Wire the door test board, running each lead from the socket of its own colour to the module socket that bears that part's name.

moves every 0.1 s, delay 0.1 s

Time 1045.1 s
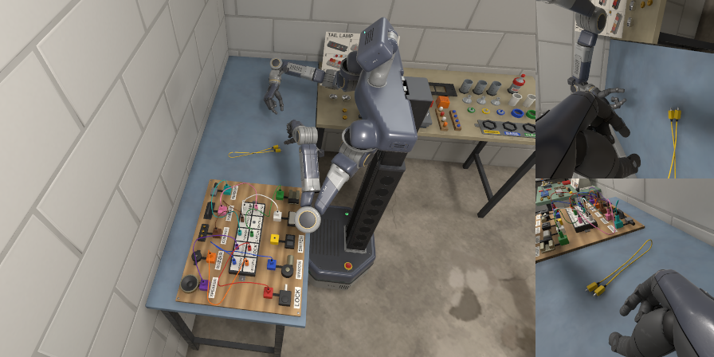C552 R518796591543574449424500435013t515528624i515567625m507544574r490540566l478539559e588767616 L527763506445579528455500411013t515473625i515433626m506457574r490460566l479461560e540759403

R493504484500490501500
R487507473501483501500
R482509462501478502500
R479510453501477503500e452492487
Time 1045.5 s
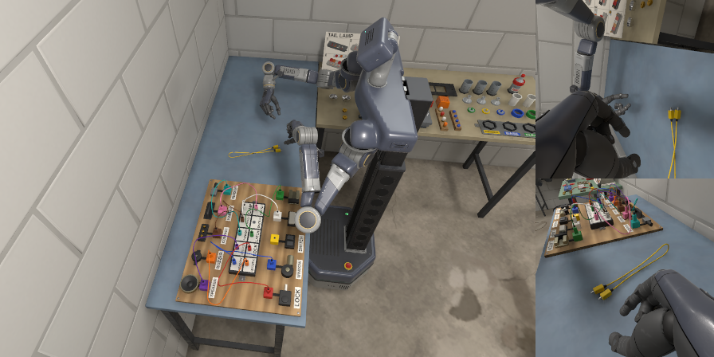C552 R514798582552575459438499421013t515527624i515567625m507544574r490540566l478539559e580766615 L527763506445579528455500411013t515473625i515433626m506457574r490460566l479461560e540759403

R479509449502477504500e452491483
R481508447502477504500e450491476
R482508447502478502500e448490468
R482508450501478498500e445485458
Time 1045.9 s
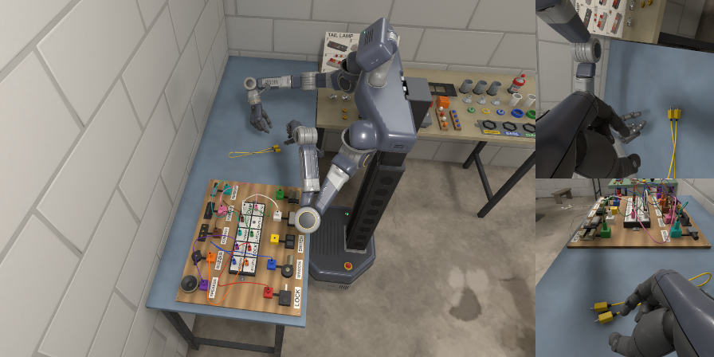C552 R505803561559578481470499405013t515528624i515567625m507544574r490540566l478539559e558762607 L527763506445579528455500411013t515473625i515433626m506457574r490460566l479461560e540759403

R484508455500478496500e445482448
R489506465500483496500e458484451
R494504477500489497500
R498501490500494499500
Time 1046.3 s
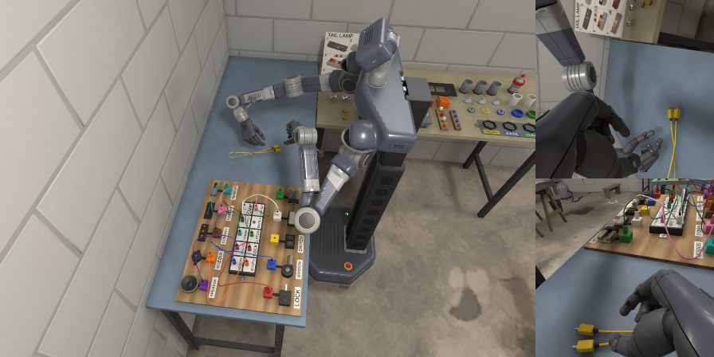C552 R498806544567575500499501400013t515528624i515567625m507544574r490540566l478539559e536755587 L526763506445579528455500411013t515473625i515433626m506457574r490460566l479461560e540759403

R501499498
hold
hold
R507502500
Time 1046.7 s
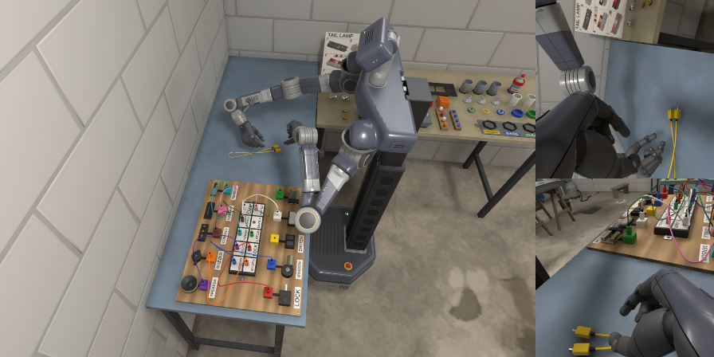C552 R498806542567574502502501400013t515528624i515567625m507544574r490540566l478539559e533754582 L527763506445579528455500411013t515473625i515433626m506457574r490460566l479461560e540759403

R514506499500499500500
R523511500499497500500
R529514500499496500500
R528516501500496500500
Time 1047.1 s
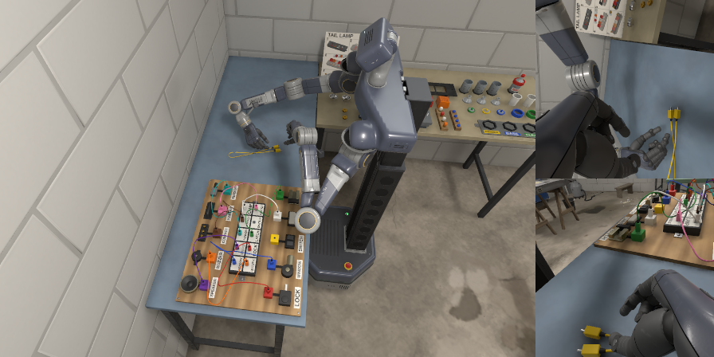C552 R503809542567574503504500400013t515528624i515567625m507544574r490540566l478539559e537758586 L527763506445579528455501411013t515473625i515433626m506457574r490460566l479461560e540759403

R523517501500497500500
R516516500
R509514500
R506511500e501502500
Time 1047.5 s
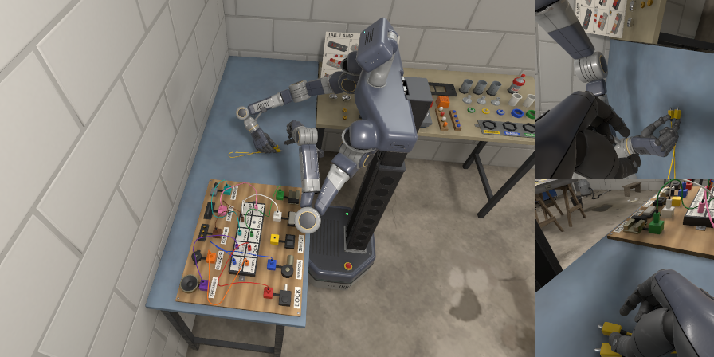C552 R513817543567574505509500400012t516528624i515567625m507544574r490540566l478539559e544765590 L527763506445579528455500411013t515473625i515433626m506457574r490460566l479461560e540759403

R505508501t498498500
R502504501t498497500
Rt498497500
hold
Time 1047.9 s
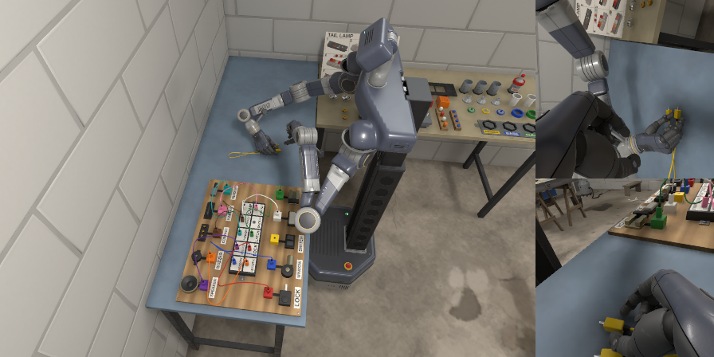C552 R515820543567574506509500400012t515528624i515567625m507544574r490540566l478539559e545766590 L527763506445579528455500411013t515473625i515433626m506457574r490460566l479461560e540759403

hold
Rt500500501
Rt500505500i500495500
Rt501505500
Rt501506500
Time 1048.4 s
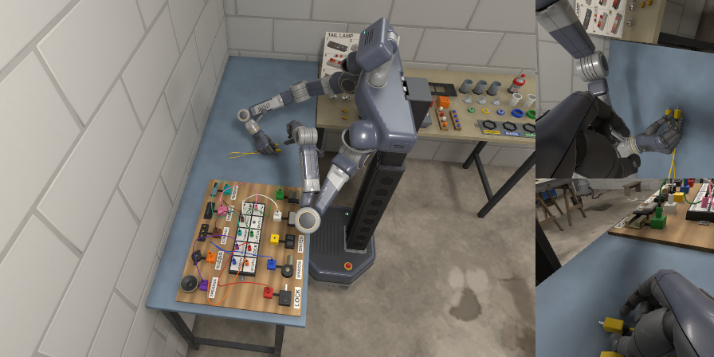C552 R514820543567574506509500400011t514528625i515565625m507544574r490540566l478539559e545766590 L527763506445579528455500411013t515473625i515433626m506457574r490460566l479461560e540759403

Rt501505500i501495500
Rt500505500i500495500
R502500500t500505500i501495500
Rt500502499i500498499
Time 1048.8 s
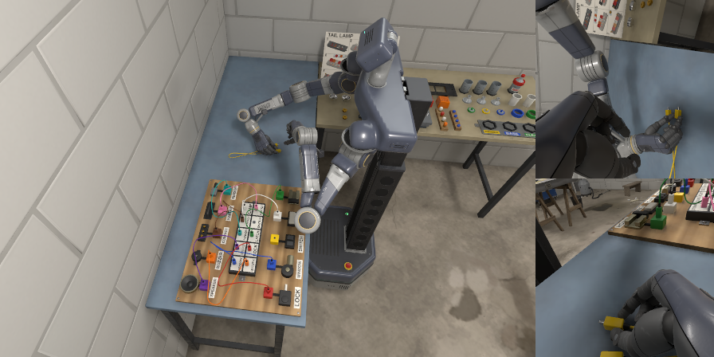C552 R514820543567574505509500400003t515533625i515560626m507544574r490540566l478539559e545766590 L527763506445579528455500411013t515473625i515433626m506457574r490460566l479461560e540759403

Rt501509497i502491497m500500498r500501499l501500499
Rt502516494i503485494m500500497r500500497l501500497
Rt502519493i503482493
R501499500m500500497r500500497
Rm500500497r500500497l501500498
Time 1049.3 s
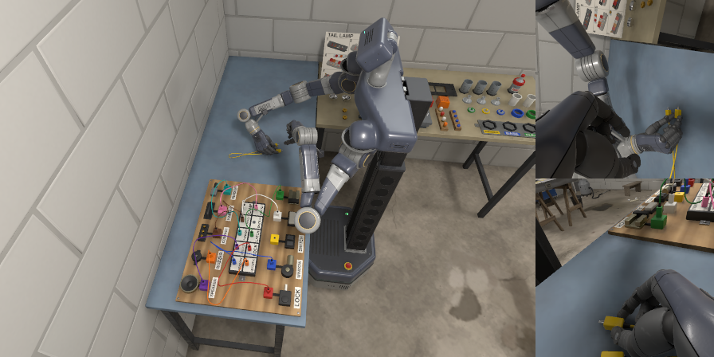C552 R515820543567574506509500400001t515535624i517559625m507544572r490540563l479539557e545766590 L527763506445579528455500411013t515473625i515433626m506457574r490460566l479461560e540759403

Rm500500497l501501498
Rm500500497r500500497l501501498
Rm500500497r500500497l500500498
R501498500t501516495i503484494m500500497l500500498 Lt500504500i500497500
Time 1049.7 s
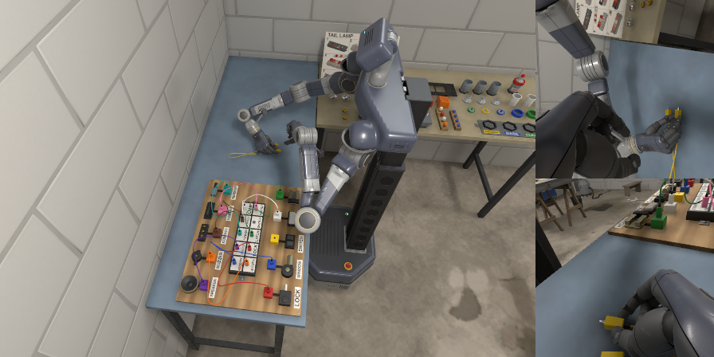C552 R515820543567574506509500400001t515535624i516559625m507544568r490540560l479540555e545766590 L527763506445579528455500411013t515473625i515433626m506457574r490460566l479461560e540759403

R501492500m500500497r500501497l500500498
R501483500500501500500t501515495i502485495m500500497l500501498
R501473500500505500500t501514495m500500497
R500464500500510501500i502486495m500501498r500501499l500501499
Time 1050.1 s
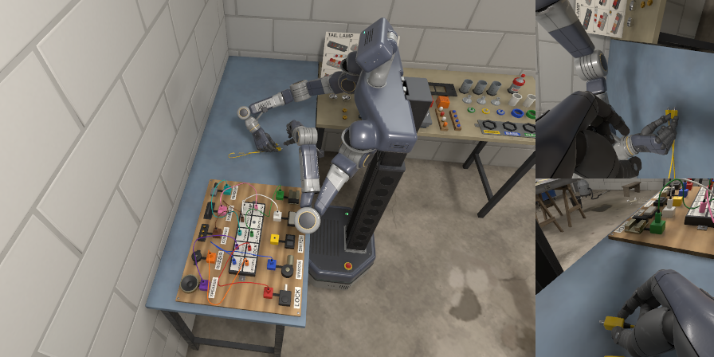C552 R515815543567574505507500400001t515535624i516559625m507544565r490541557l479540552e546765591 L527763506445579528455500411018t515476625i515430626m506456574r490460566l479461560e540759403

R499457500500517502500r499501499l500501499e517497524
R498454499500523502500e523498526
R498453498500527502500t501513496r499502499e527502524
R498453498500529502500e529504521
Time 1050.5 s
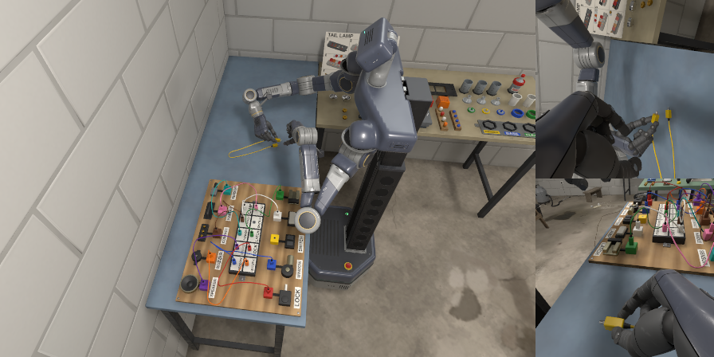C552 R513799542564576489483500401002t515535624i516559625m507545563r490541556l478541551e554765601 L527763506445579528455501411018t515476625i515430626m506456574r490460566l479461560e540759403

R498452498500530501500e528503518
R499452497499530501500e526501515 L501500502
R499453497499530502500e523499513 L501500507500501500500
R499453497500530502500e519495513 L502500515500503500500
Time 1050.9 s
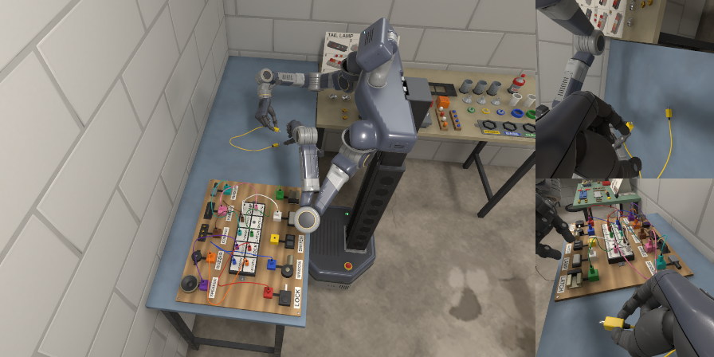C552 R511775540548578460437498422002t515535624i516558625m507545563r489543556l478542551e566766610 L527763507445579528455501411018t515477625i515430626m506456574r490460566l479461560e540759403

R500452497499529502500e514492513 L502500526500505500500
R501450498497528503500e511490512 L502500535500507500500
R502447499493526504500e510490511 L502500540500508501500
R503444500490524505500e509490510 L502500541500507501500
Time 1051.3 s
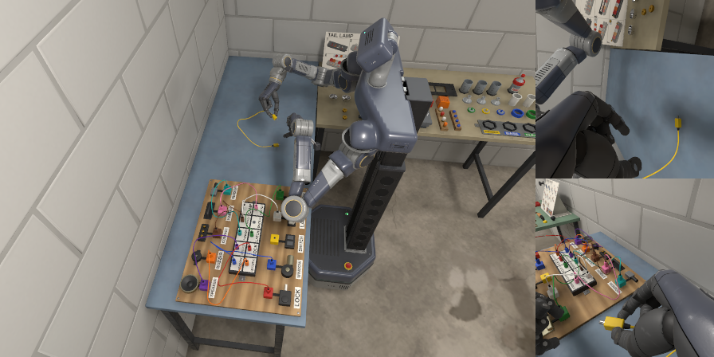C552 R510753538522578442410493457002t515535624i516558625m507545563r489543556l478542551e573762616 L527764520448579533447500415018t515477625i515430626m506456574r490460566l479461560e530757413

R505441501487522507500e508491508 L503500539500507500500
R506439501485521508500e506490508 L503500534501507500500
R507439501484521508500e502486508 L502500524501505500500
R506439500484521509500e497480510 L501499514501503501500
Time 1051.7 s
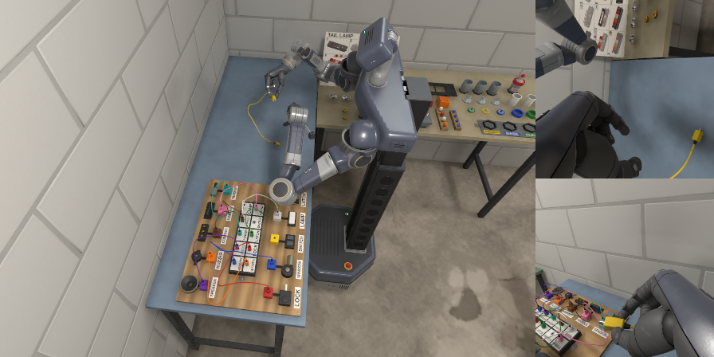C552 R510730538494568427403479488002t515535624i516558625m507545563r489543556l478542551e577757620 L528764535451579537439500421018t515477625i515430626m506456574r490460566l479461560e520753429

R506439499484520509500e492471510 L501499505
R506440499484520508500e488463510 L501499500500500500500
R505443499485520508500e484456508
R505449498487517508500e483455505
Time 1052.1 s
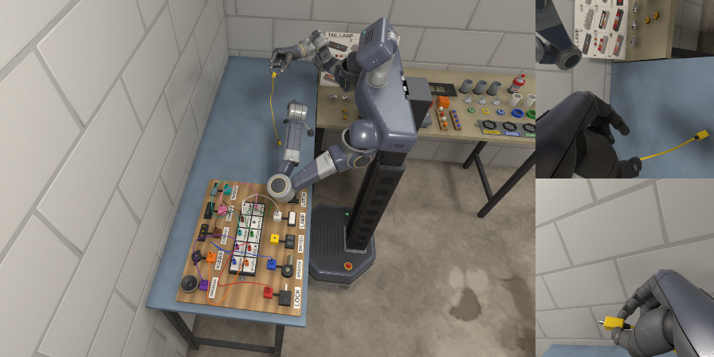C552 R512699539458544421410466529002t515535624i516558625m507545563r489543556l478542551e574744625 L528764539452579539437500422018t515477625i515430626m506456574r490460566l479461560e518752432

R504462498490512506500e486464501
R503476499493508503500e490476499
R501488499496504502500e495489499
R501497499
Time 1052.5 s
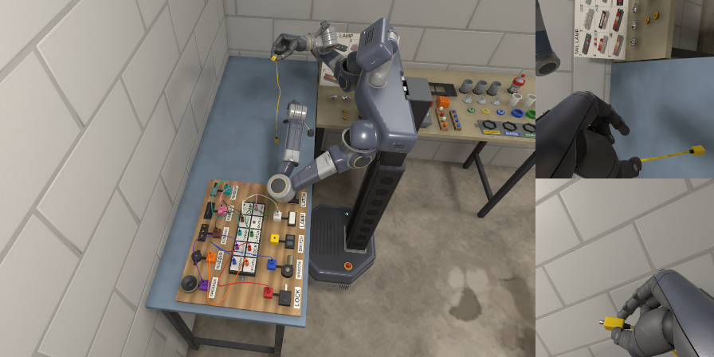C552 R512684539442530424420465548002t515535624i516558625m507545563r489543556l478542551e568727626 L528764539452579539437500422018t515477625i515430626m506456574r490460566l479461560e518752432

hold
hold
hold
hold
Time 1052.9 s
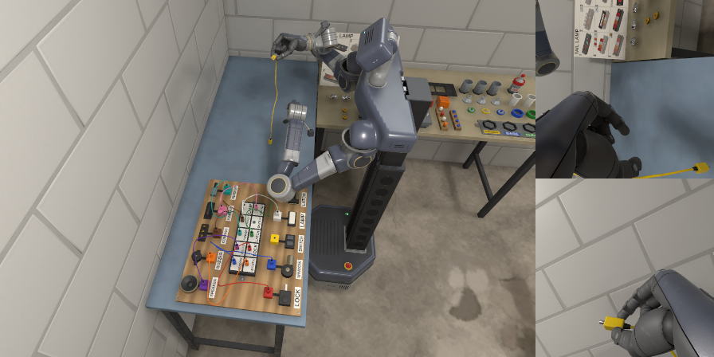C552 R512684539441529424420465549002t515535624i516558625m507545563r489543556l478542551e568727626 L528764539452579539437500422018t515477625i515430626m506456574r490460566l479461560e518752432

R501500498 L501500498
R501500497
hold
hold
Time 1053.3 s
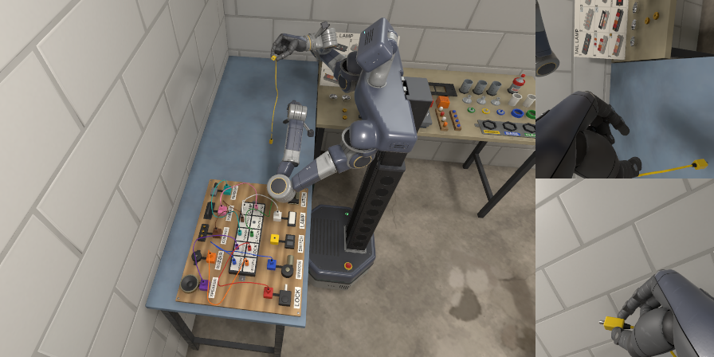C552 R512684538442529424420465548002t515535624i516558625m507545563r489543556l478542551e568727626 L528764539452579539437500422018t515477625i515430626m506456574r490460566l479461560e518753432

L501499499
hold
hold
hold
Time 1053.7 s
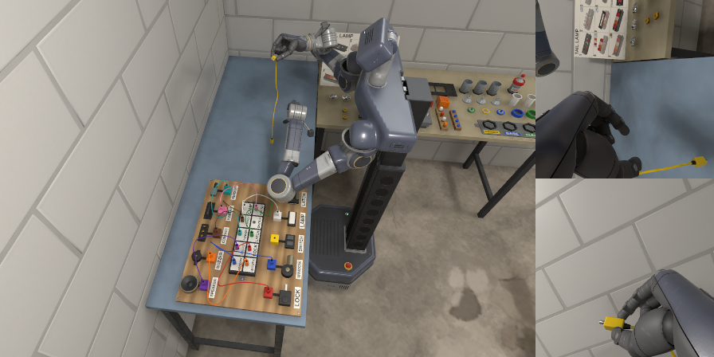C552 R512684538442529424420465548002t515535624i516558625m507545563r489543556l478542551e568727626 L528764539452579539437500422018t515477625i515430626m506456574r490460566l479461560e518753432

hold
hold
hold
hold
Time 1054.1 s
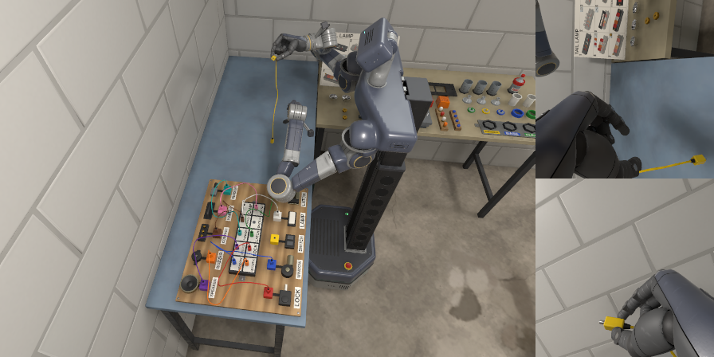C552 R512684538442529424420465548002t515535624i516558625m507545563r489543556l478542551e568727626 L528764539452579539437500422018t515477625i515430626m506456574r490460566l479461560e518752432

hold
hold
hold
hold
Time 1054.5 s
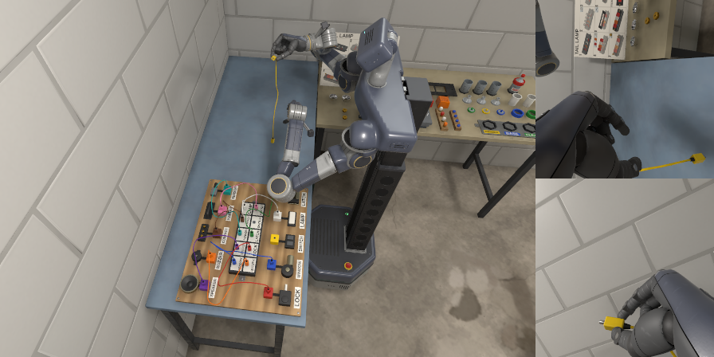C552 R512684538442529424420465548002t515535624i516558625m507545563r489543556l478542551e568727626 L528764539452579539437500422018t515477625i515430626m506456574r490460566l479461560e518752432

hold
hold
hold
hold
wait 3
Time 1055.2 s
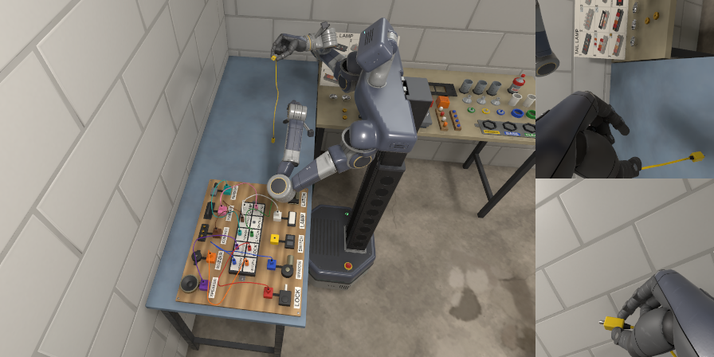C552 R512684538442529424420465548002t515535624i516558625m507545563r489543556l478542551e568727626 L528764539452579539437500422018t515477625i515430626m506456574r490460566l479461560e518752432

hold
L499508500501499502500
L496520501503498504500
L493534502505496506500
L492545503506495507500
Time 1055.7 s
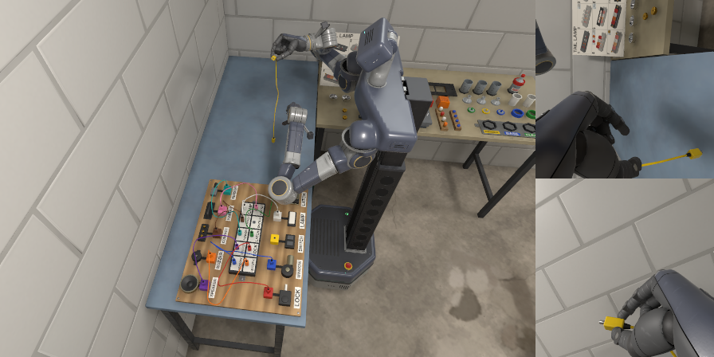C552 R512684539442529424420465548002t515535624i516558625m507545563r489543556l478542551e568727626 L527768540449576539439499421018t515477625i515430626m506456574r490460566l479461560e520756431

L493551505506496507500
L493553506504496506500e531530491
L494549506502498503500e523520495
L494543507e514513500
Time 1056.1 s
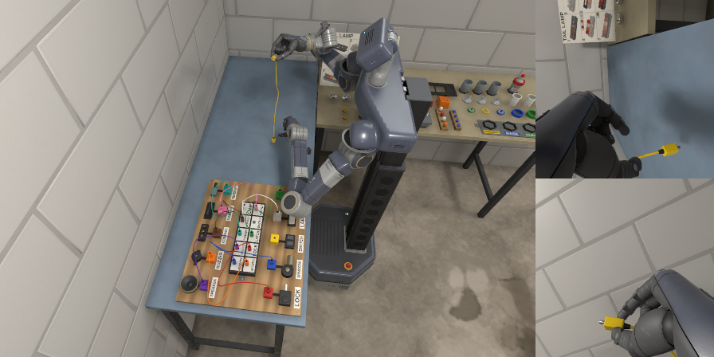C552 R512684538442529424420465548002t515535624i516558625m507545563r489543556l478542551e568727626 L522790542439568541444500417018t515477625i515430626m506456574r490460566l479461560e534772426

L491531508e504506504
L488519509e496500507
L487511509e491496508
L487506508e489494508
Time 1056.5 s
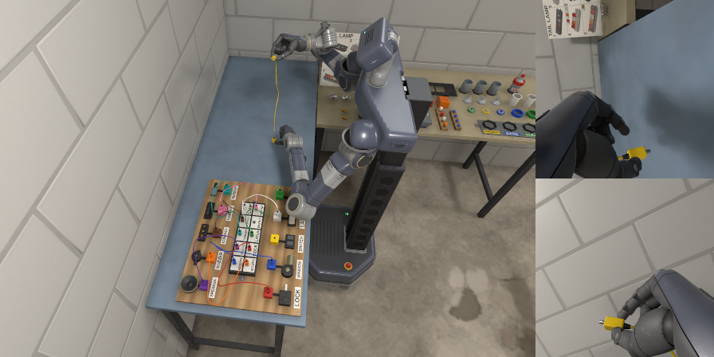C552 R512684538441529424420465548002t515535624i516558625m507545563r489543556l478542551e568727626 L518804546439567541444500417018t515477625i515430626m506456574r490460566l479461560e537775428

L490502506e491495507
L494501504e494496504
L498500502e497498502
Le499499501
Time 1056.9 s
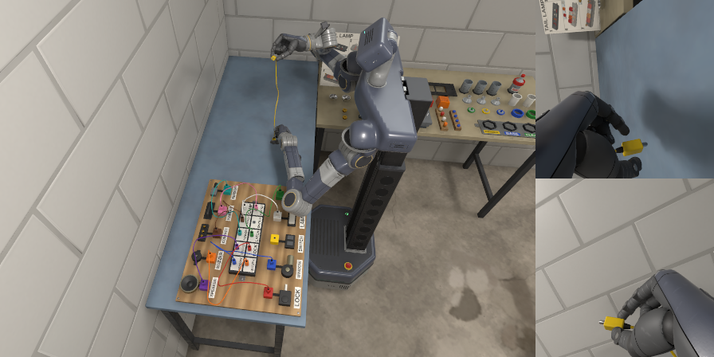C552 R512684539441529424420465548002t515535624i516558625m507545563r489543556l478542551e568727626 L513806549439567541444500417018t515477625i515430626m506456574r490460566l479461560e533773431

L501499499
hold
hold
L501498498500499501500
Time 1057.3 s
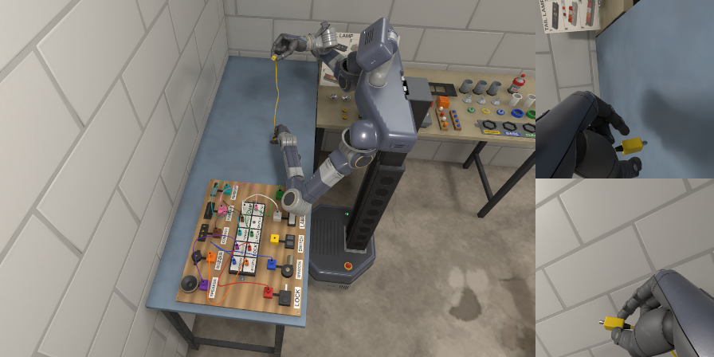C552 R512684538441529424420465548002t515535624i516558625m507545563r489543556l478542551e568727626 L513806549439567541444500417018t515477625i515430626m506456574r490460566l479461560e533773431

L500497497
L500497498501499501500
hold
L501499499
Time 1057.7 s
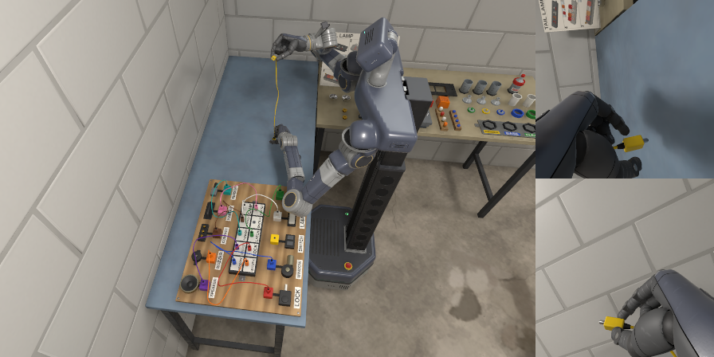C552 R512684538442529424420465548002t515535624i516558625m507545563r489543556l478542551e568727626 L512806549437566541445500416018t515477625i515430626m506456574r490460566l479461560e534774430

hold
hold
Lt500494500i499505500
Li499506500
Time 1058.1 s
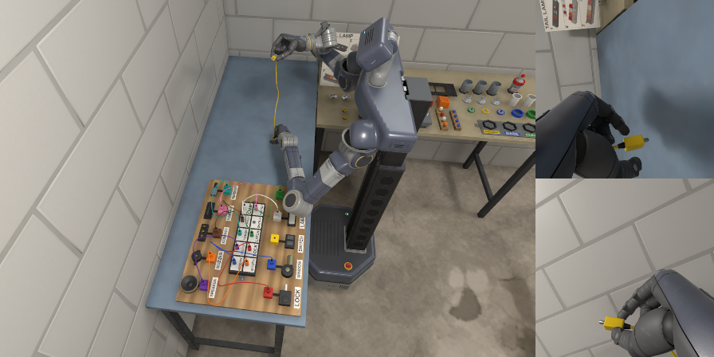C552 R512684538442529424420465548002t515535624i516558625m507545563r489543556l478542551e568727626 L512806549437566541446500416018t515477625i515430626m506456574r490460566l479461560e534774430

Lt500494500i500506500
Lt500495500i501507500
Lt500495500i501507500
Lt500495500i501507500
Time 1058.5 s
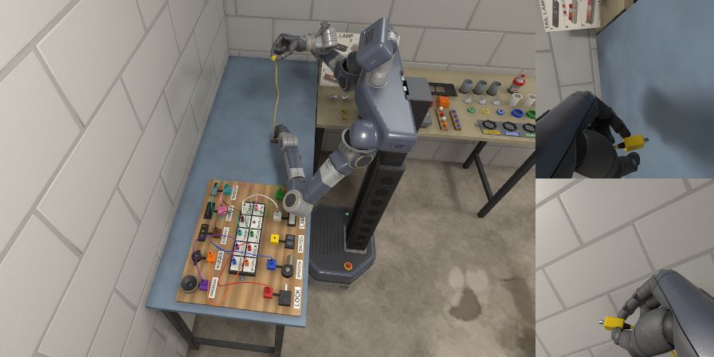C552 R512684538442529424420465548002t515535624i516558625m507545563r489543556l478542551e568727626 L512806549437566541445500416008t515470625i515437626m506457574r490460566l479461560e534774430

Lt500495500i501507500
Lt500497499i500504499
Lt501490497i502511496m500500498r500500499l500500499
Lt502484495i503517494m500500497r500500497l500500497
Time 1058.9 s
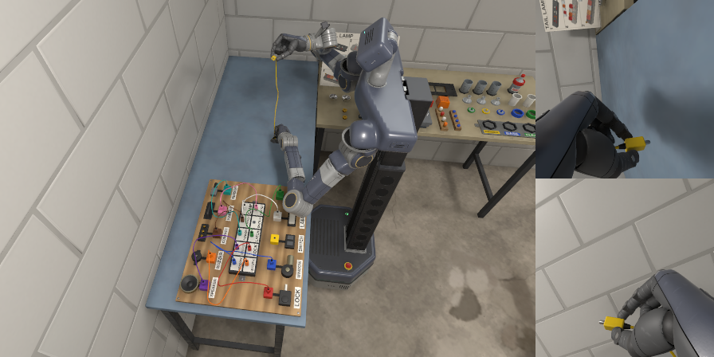C552 R512684538442529424420465548002t515535624i516558625m507545563r489543556l478542551e568727626 L512806549437566541445500416003t515467625i516442627m506457574r490460566l479461560e534774430

Lt502482495i503518494
Lm500500497r500500497
Lm500500497r500500497l501499498
Lm500500497l501499498
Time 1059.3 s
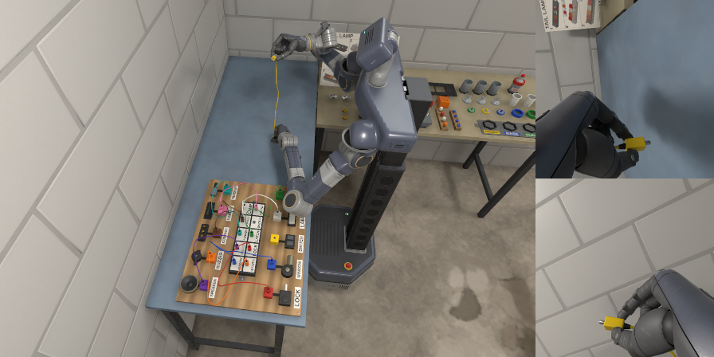C552 R512684538442529424420465548002t515535624i516558625m507545563r489543556l478542551e568727626 L512806549437566541445500416002t515466625i516443626m506456571r490460563l479461557e534774430

hold
R501500499501500500500 L501498498m500500497r500500497l500500498
R502501499504498500500 L502492493500499500500
R502502499509495502500 L503484485500498500500
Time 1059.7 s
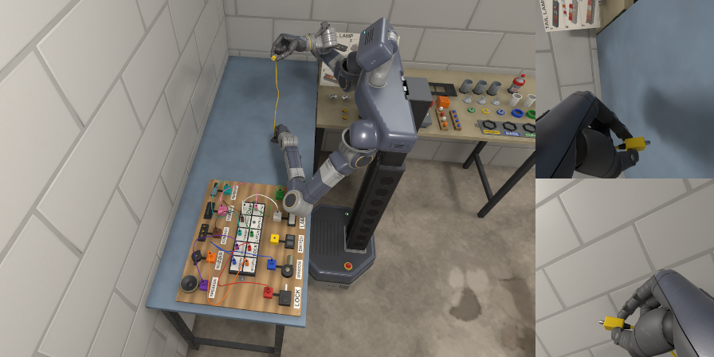C552 R512684539442529424420465548002t515535624i516558625m507545563r489543556l478542551e568727626 L512805549437566541446500416002t515466625i516443626m506456568r490460560l479460555e534774430

R503505498515492504500 L505472474500496500500m500500497r500499498l500499498
R504507497521489504500 L505462465500495500500
R505508497524487505500 L505457459500495501500
R505509497526486506500t500514495i502487495 L505456455499494501500m500499498r500499499l500499499
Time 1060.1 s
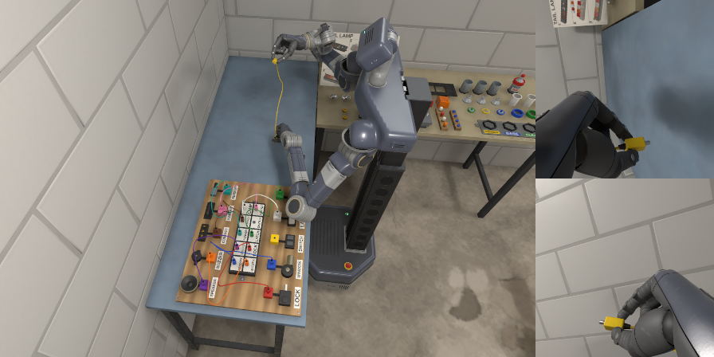C552 R513687538449544426417453530002t515535624i516558625m507545563r489543556l478542551e570730626 L514794538435566538450500413002t515466625i516443626m506456564r490459558l478459552e537773422

R505510497526486506500 L505455454499494500500
R505510497526486506500e497497500 L505455454500495499500
R504513497526485506500e496495499 L504457456500495499500r499499499
R504517498526485506500 L504460460499495499500
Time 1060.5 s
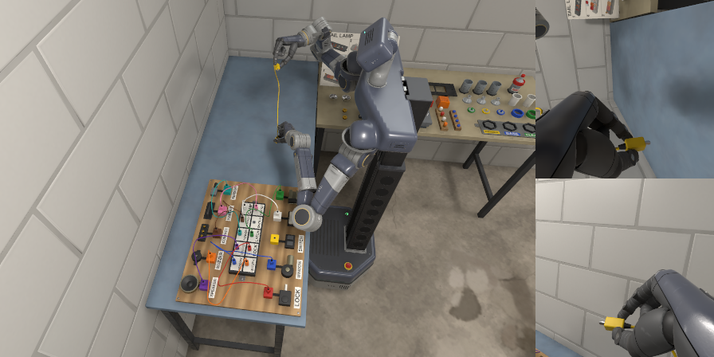C552 R515692538459566438420441491002t514535624i516558625m507545563r489543556l478542551e570730626 L516774518432566532457500410002t515466625i516443626m506455563r490458557l478458551e541765407

R502527501526486507500 L504470470499496499500
R500537503526486508500 L503480481500497499500
R498544504525485508500 L501490491
R497549505525485508500e503522497 L501497498
